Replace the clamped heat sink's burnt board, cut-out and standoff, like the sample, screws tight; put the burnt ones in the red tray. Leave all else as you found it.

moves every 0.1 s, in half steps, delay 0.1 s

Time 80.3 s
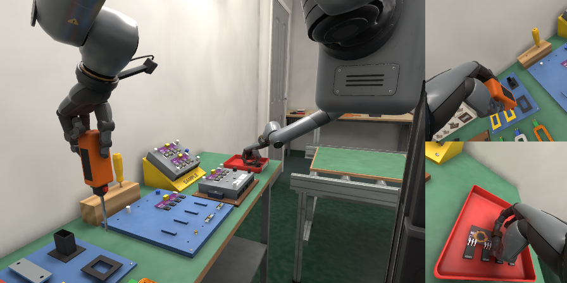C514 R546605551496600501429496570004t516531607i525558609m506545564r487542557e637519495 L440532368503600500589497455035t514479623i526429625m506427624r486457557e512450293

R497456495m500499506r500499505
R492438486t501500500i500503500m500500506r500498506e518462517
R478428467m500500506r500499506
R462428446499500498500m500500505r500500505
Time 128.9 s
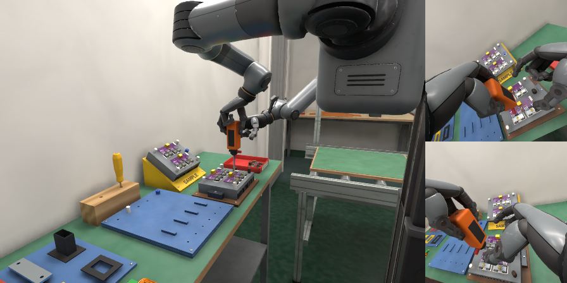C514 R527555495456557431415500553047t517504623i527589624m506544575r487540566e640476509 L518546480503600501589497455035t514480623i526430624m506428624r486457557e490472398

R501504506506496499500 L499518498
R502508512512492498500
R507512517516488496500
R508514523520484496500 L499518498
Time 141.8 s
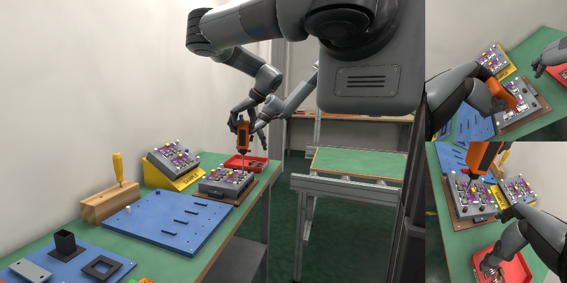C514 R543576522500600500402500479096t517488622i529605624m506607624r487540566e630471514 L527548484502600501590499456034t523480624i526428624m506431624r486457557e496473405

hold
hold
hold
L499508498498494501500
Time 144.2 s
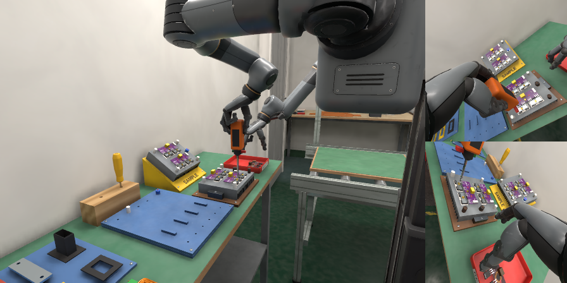C514 R543576523500600500402500479096t517488622i529605624m506607624r487540566e629470514 L520544470503600501589498455035t521480624i526428624m506429624r486457557e486469393

hold
L500498496
L497498490
L497498490
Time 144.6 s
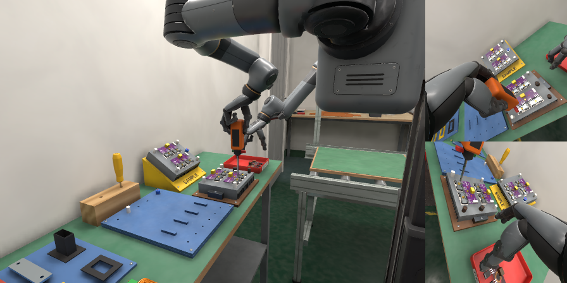C514 R543576523500600500402500479096t517488622i529605624m506607624r487540566e629470514 L520544470503600501589498455035t521480624i526428624m506430624r486457557e486469393

hold
hold
hold
hold
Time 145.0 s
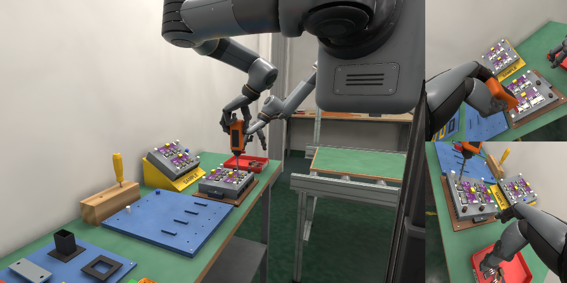C514 R543576523500600500402500479096t517488622i529605624m506607624r487540566e629470514 L520544469503600501589498455035t521480624i526428624m506430624r486457557e485469392

L499504498
L498512496
L498520496
L499520498
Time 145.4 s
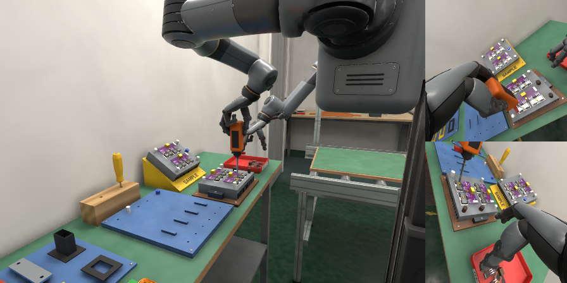C514 R543576523500600500402500479096t517488622i529605624m506607624r487540566e629470514 L519546469503600501589498455035t521480624i526428624m506430624r486457557e485470392

L501516497t507448474
hold
hold
hold
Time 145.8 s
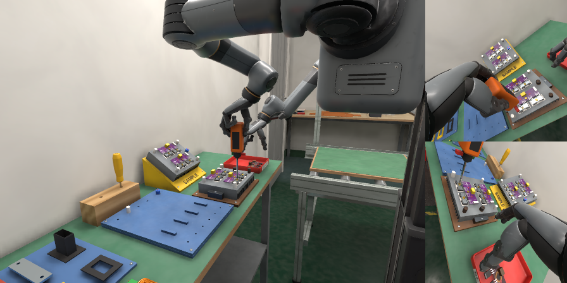C514 R543576522500600500402500479096t517488622i529605624m506607624r487540566e629470514 L520546469502600502589499455034t526480624i526428624m506431624r486457557e485470392

R496500502500502500500t500510502i500496501m500496500 L499516498
R497500504500506500500t500515502i499490501m500490500 Lt500448474m500522489
R498500508500512500500t500516501i499490500m500487500 L501516497
R495500512500518500500t500511500i499491499m500488500 L499518498
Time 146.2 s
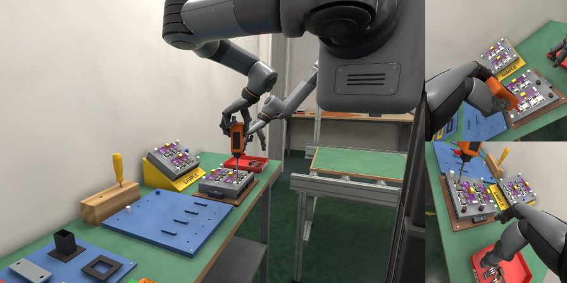C514 R543576523500600500402500481088t517496624i528599626m506602624r487540566e629470514 L519547469503600502589499455034t527480623i526428624m506432623r486457557e485470392

R491500516500524500500t500510499i499491499m500488500
R490500519500530500500t500513500i499489500m500488500 Lt498448474m500521490
R488502520500534500500t500515500i499488500m500488500
R488502520499534498500i499488500m500488500
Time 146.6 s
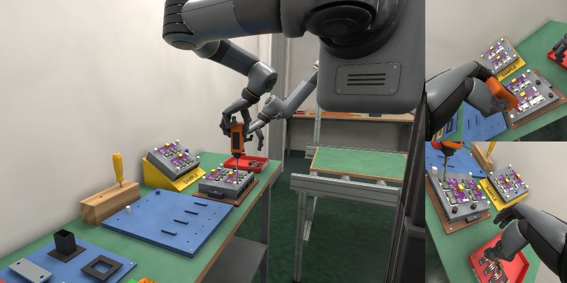C514 R542575526500600500400500498057t517512623i527585625m506586624r487540566e629470514 L519547469503600502589499455034t525480624i526428624m506431623r486457557e485471392

R488500520501534497500t500502500i499489500m500489500
R489500522502534499500t500501500i500495500m500495500 L499518498t505449475m500525489
R488500520500534500500t500498500i500499500m500499500
R490500519500532500500t501510498i500495499m500496499r500500499 Lt504449475m500524490
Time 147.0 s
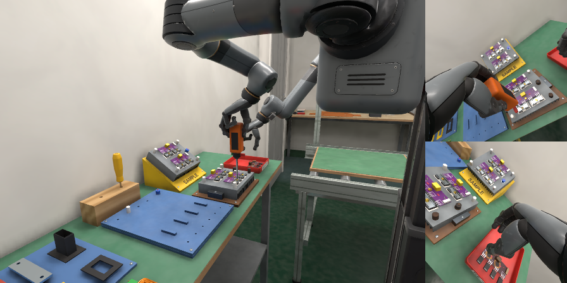C514 R540575530500600500403500524036t517520624i526572625m506572624r487540566e626467515 L519547469503600502589499455035t520480623i526428624m506429624r486457557e485471392

R492500518502526499500t500501500i500498500m500498500r500500501
R494502514502520499500t501508499i500496499m500496499r500501500
R494502510500514500500t500498501i500501501m500500501r500500501
R497502506500508500500i500501500 L501518497
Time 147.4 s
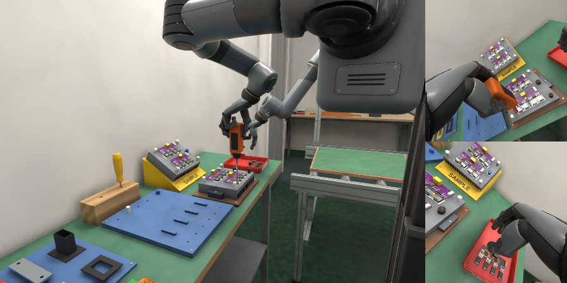C514 R538575533500600500410500543028t517525623i526569624m506570624r487540567e623466515 L519547469503600502589499455035t519480623i526428624m506429624r486457557e485471392

hold
hold
hold
hold
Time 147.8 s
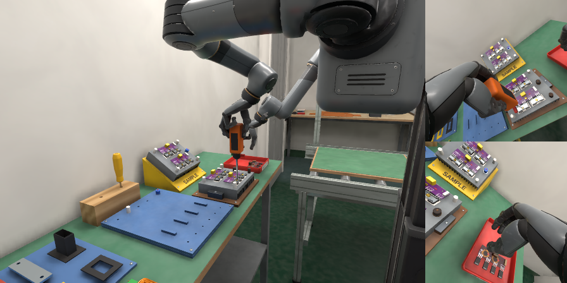C514 R538575534500600500411500546030t517524624i526570624m506570625r487540567e623466515 L519547469502600502589499455035t518479623i526428624m506428624r486457557e485471392

hold
hold
hold
hold
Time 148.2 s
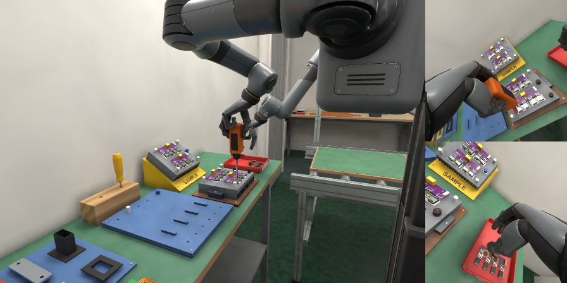C514 R538575534500600500411500546030t517524624i526570624m506570625r487540567e623466515 L519547469502600502589499455035t518479623i526428624m506428624r486457557e485471392

hold
R498500501
hold
Lt496450475i497531489
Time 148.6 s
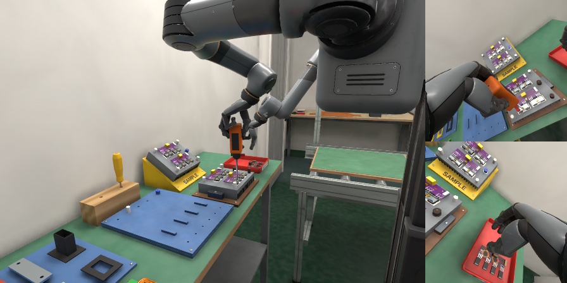C514 R538575534500600500411500546030t517524624i526570624m506570625r487540567e623466515 L519548469503600502590499457034t526479623i526426625m506431624r486457557e486471392

hold
hold
Lt495450475
hold
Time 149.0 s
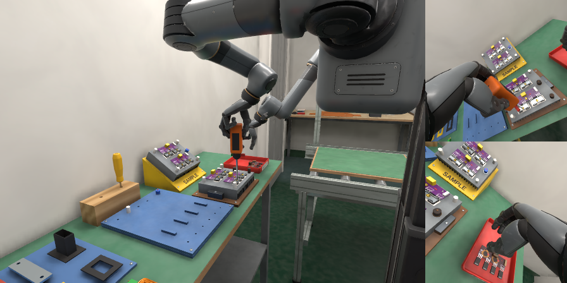C514 R538575534500600500411500546030t517524624i526570624m506570625r487540567e623466515 L519548469502600502590499457034t526479623i526426625m506430624r486457557e486471392

L502504499497496499500
L502496499497486499500t495450475i498530490
L502490499500480500500
L502484499500476500500
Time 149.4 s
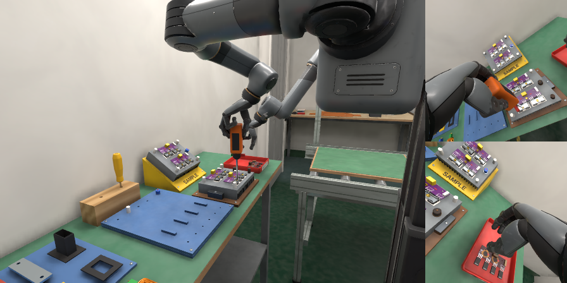C514 R538575534500600500411500546030t517524624i526570624m506570625r487540567e623466515 L519547469503600501593498463034t522479623i526427625m506429624r486457557e487471394

L504482498500474500500e509510513
L503478496501476502500e508508511
L503470496503486501500t507450475m500527488e506496506
L502464495502496499500e499482498
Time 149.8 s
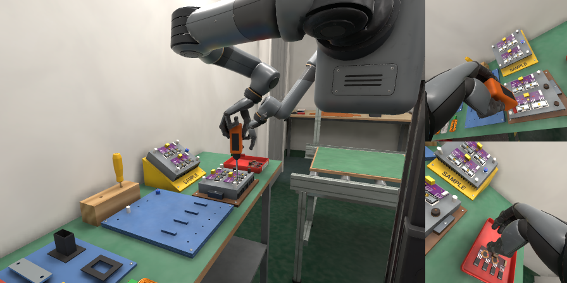C514 R537576535500600500411500546030t517524624i526570624m506570625r487540567e623466515 L519547469502600501598499482035t513479623i526428625m506426625r486457557e489474397

L487476489
L469478485499504498500
L443486474499506498500
L423494462498508501500
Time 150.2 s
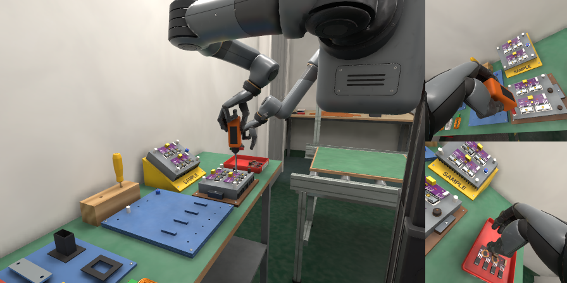C514 R538575534500600500411500546030t517524624i526570624m506570625r487540567e623466515 L517540467502600502599498483035t513478623i526428625m506426625r486457557e487470394

L409496453498508501500
L400494449500508500500
L398496448500508500500
L398496450500510500500t511450475
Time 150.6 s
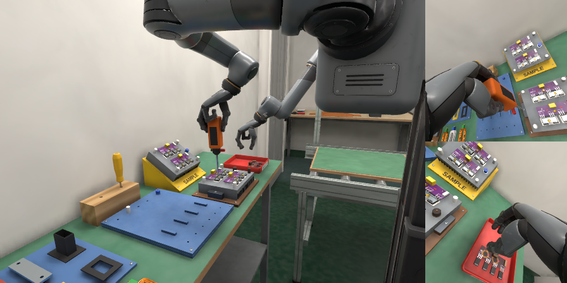C514 R537575534500600500411500546030t517524624i526570624m506570625r487540567e623466515 L498539458502600501597498477035t513478623i526428625m506426625r486457557e478466377

L398496453500510500500
L394496454500508500500
L393496457500508500500
L391496461500508500500
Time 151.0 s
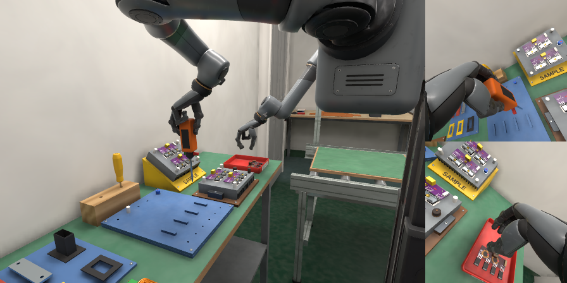C514 R537575534500600500411500546030t517524624i526570624m506570625r487540567e623466515 L475539448502600501596498471035t514479623i526428625m506426625r486457557e474464358

R496502493 L391496465500510500500
R492504484 L391496470500510500500
R486508469 L388496476500508500500
R478510455 L387496479500508500500
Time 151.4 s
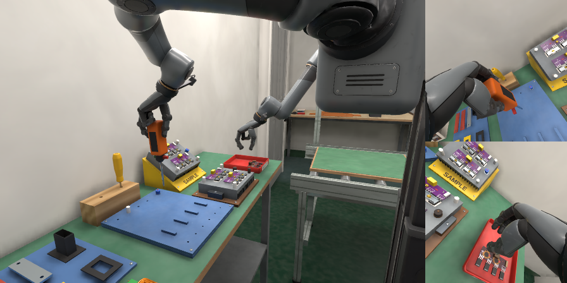C514 R537576533500600500411500546030t517524624i526570624m506570625r487540567e622466516 L451539441503600501593497464035t514479623i526428625m506426625r486457557e475463345

R470514439e465510507 L389498482501510502500
R462518425 L388496485501510502500
R459518420 L390498486500508500500
R462518420499502498500 L396496487501508502500
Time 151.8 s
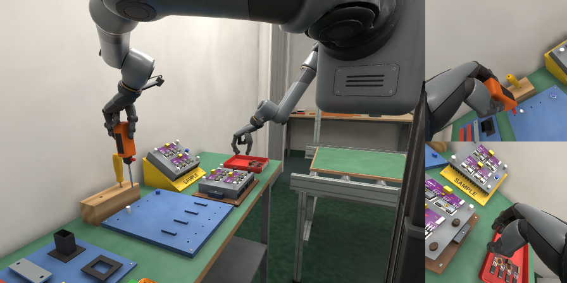C514 R530579520500600500411500546030t517524624i526570624m506570625r487540567e615469517 L427539437503600500590497457035t514479623i526428625m506426625r486457557e475467344

R469516433 L412498488501508502500
R476512447e458516502 L434498492
R485508463 L462504497501502502500
R490504478 L484508500499502503500
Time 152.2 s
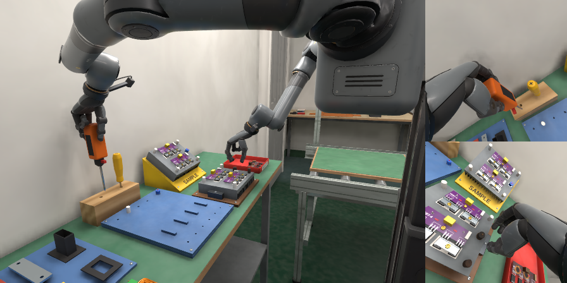C514 R522582506500600500412501547030t517524624i526570624m506570625r487540567e606473518 L407539434503600500588497453035t514479623i526428625m506426625r486457557e474472349

R497502490 L496506500
L500500500
hold
hold
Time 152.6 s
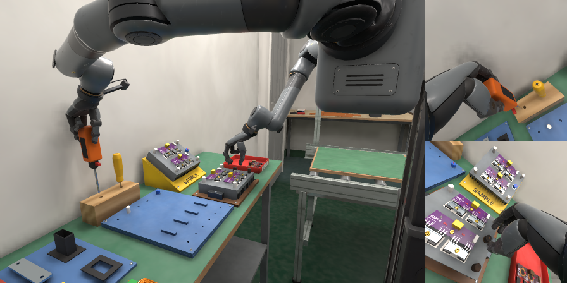C514 R521583503500600500412500547030t517524624i526570624m506570625r487540567e604475518 L404541434502600500588498452035t514479623i526428625m506426625r486457557e474473351

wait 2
R502498499 L503496501
R504498498 L504496503
hold
Lt511450475
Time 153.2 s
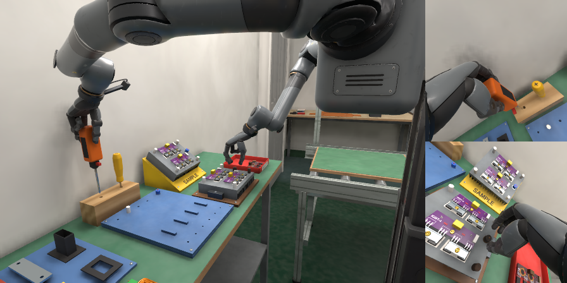C514 R521583502500600500412500547030t517524624i526570624m506570625r487540567e604474518 L405541434502600500588498452035t514479623i526428625m506426625r486457557e474473351

hold
hold
L500498500502498499500
L501502502502494499500
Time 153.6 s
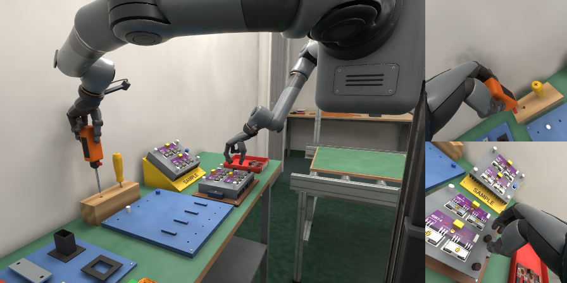C514 R521583502500600500412500547030t517524624i526570624m506570625r487540567e604474518 L405541434502600500588498452035t517479623i526428625m506427625r486457557e474473351

L502506504501488502500
L501508506500484504500
L501512506499486503500
L502516504501490502500
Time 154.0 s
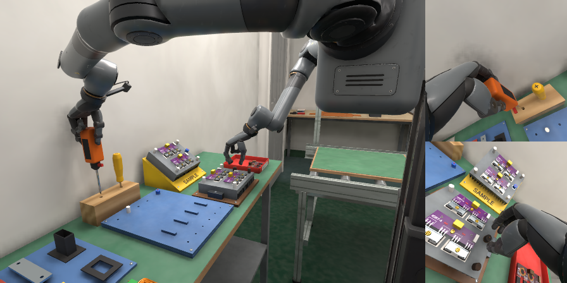C514 R521583502500600500412500547030t517524624i526570624m506570625r487540567e604474518 L405542435501600501591499459035t517479623i526428625m506427625r486457557e474473352

L503516501
L502516499
Lt507449475m500526489
hold
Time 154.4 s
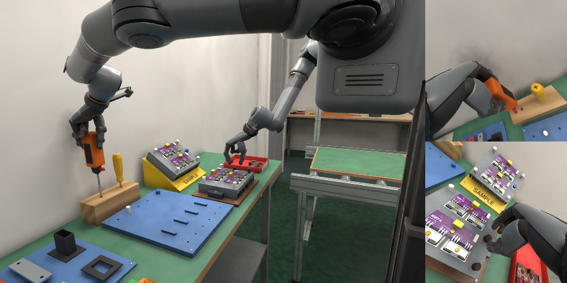C514 R521583502500600500412500547030t517524624i526570624m506570625r487540567e604474518 L405546436501600501593500463035t517479623i526428625m506427625r486457557e474474354

hold
L500506500t507451476i498528490
L502520499t506453478i498526491m500524490
L502538499t506454480i498525492
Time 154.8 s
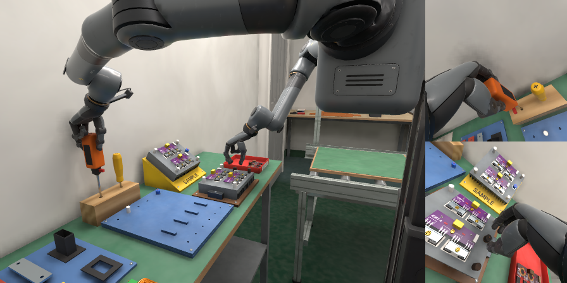C514 R521583502500600500412500547030t517524624i526570624m506570625r487540567e604474518 L405547436501600501593500463035t516479623i526428625m506427625r486457557e474475354

L500548500t506455481m500523491
L500546500t506456481i498524492
L500534500t506456482i498524493m500522491
L503524501
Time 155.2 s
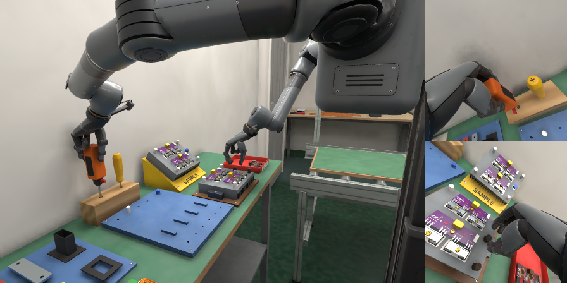C514 R521583502500600500412500547030t517524624i526570624m506570625r487540567e604474518 L405557436501600501593500463035t515479623i526428625m506427625r486457557e474479356

L502514499t506457483i498523493
L500506500
Lm500521492
hold
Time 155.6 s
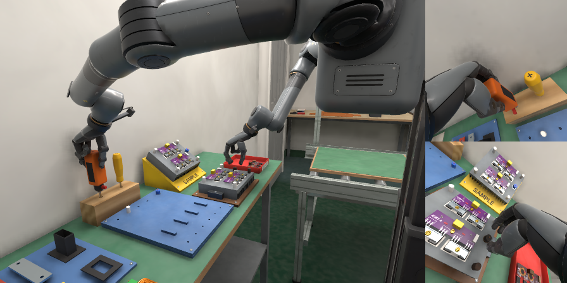C514 R521583502500600500412500547030t517524624i526570624m506570625r487540567e604474518 L405561436501600501593500463035t515480623i526428625m506427625r486457557e475482357

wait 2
Lt505466489i499517495m500516494
Lt501488498i500506499m500506499
Lt500501500i500499500m500499500
L502498499t500501500m500499500
L502490499t500501500i500498500m500498500
L500478500t500501500i500498500m500498500
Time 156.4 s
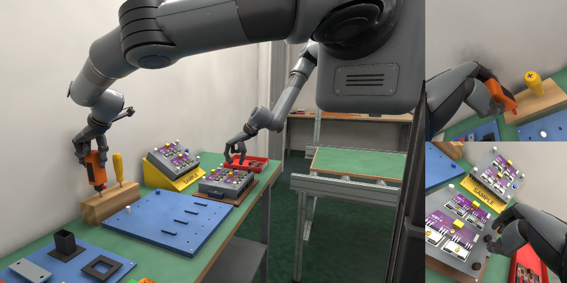C514 R521583502500600500412500547030t517524624i526570624m506570625r487540567e604474518 L405561436501600501593500463040t514482623i526427625m506425625r486457557e475481357

L500458500t501505500i500495500m500495500r500501501
L502444499t502509500i501490500m500491500r500501505
L506442499t502507500i501493500m500493500r500503507
L515452499t501503500m500498500r500502507
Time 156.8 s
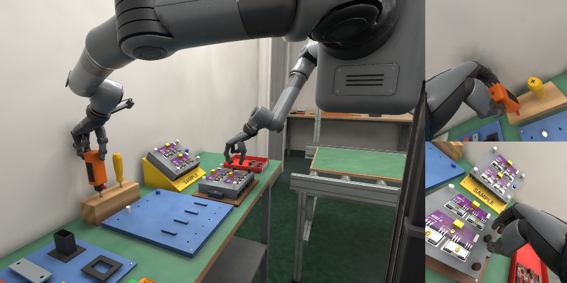C514 R521583502500600500412500547030t517524624i526570624m506570625r487540567e604474518 L405553436500600502593500463051t515487624i526421625m506420625r487458559e474477355

L534470500t501500500
L556490502499502498500r500500503
L580500505499504498500t500499500m500500499
L596504510498504501500t500499500
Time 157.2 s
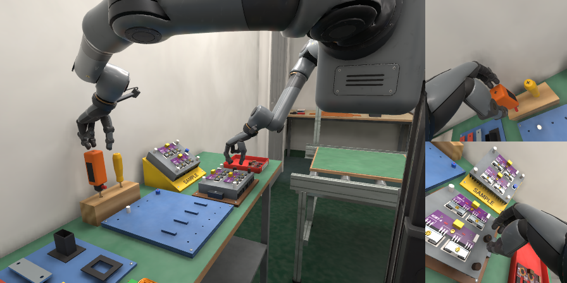C514 R521583502500600500412500547030t517524624i526570624m506570625r487540567e604474518 L412546436501600501593500463056t517490624i527417625m506417625r487460566e474472350

L602512521498504501500
L598520536499506498500
L586532554499506498500
L571544569
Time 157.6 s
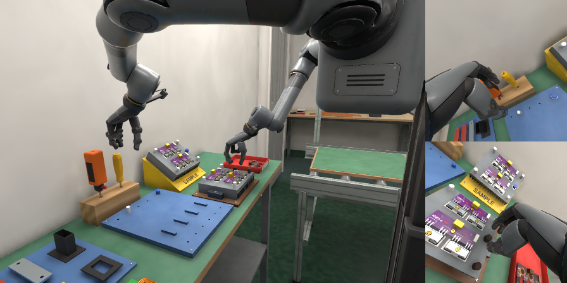C514 R521583502500600500412500547030t517524624i526570624m506570625r487540567e604474518 L433548440500600501591500460056t517489624i527417625m506417624r487460567e474469348

L556556575500504500500
L542566575500504500500
L529578568500504500500
L518586556500504500500
